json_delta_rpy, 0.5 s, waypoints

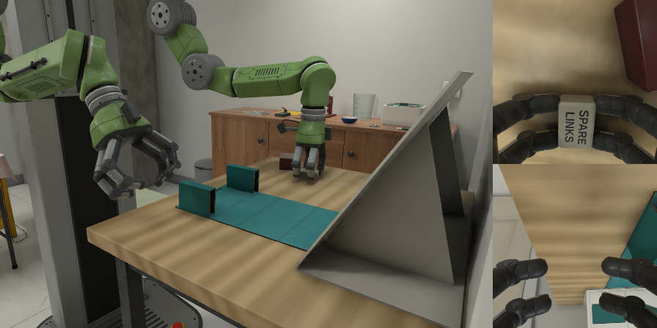R 443 -111 76, 57 10 -82, -14 99 3, 45, tips 18 -30 130, 18 30 131, -18 30 131, -18 -30 130. L 483 320 0, 0 0 -100, -25 97 0, 25, tips 19 22 129, 18 -19 129, -18 -19 130, -18 21 130. Base. Camera 891 -385 262, -64 72 -27, 75 66 1

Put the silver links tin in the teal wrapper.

{"right": {"position": {"x": 0.1, "y": -0.1, "z": -0.1}, "thumb": {"thumb_x": 0.0, "thumb_y": -0.1, "thumb_z": 0.0}, "index": {"index_x": 0.0, "index_y": -0.1, "index_z": 0.0}, "middle": {"middle_x": 0.0, "middle_y": -0.1, "middle_z": 0.1}, "ring": {"ring_x": 0.0, "ring_y": -1.0, "ring_z": 0.1}}, "left": {"position": {"x": -2.9, "y": -25.0, "z": 65.3}, "rotation": {"roll": 0.1, "pitch": -0.3, "yaw": -2.0}, "grip": 0.08, "thumb": {"thumb_x": -0.3, "thumb_y": -16.8, "thumb_z": -9.9}, "index": {"index_x": 0.0, "index_y": 27.5, "index_z": -18.6}, "middle": {"middle_x": 0.0, "middle_y": 28.0, "middle_z": -18.2}, "ring": {"ring_x": 0.0, "ring_y": -29.7, "ring_z": -20.3}}, "base": {"forward": -0.1, "left": 0.1, "turn_left": 0.0}}
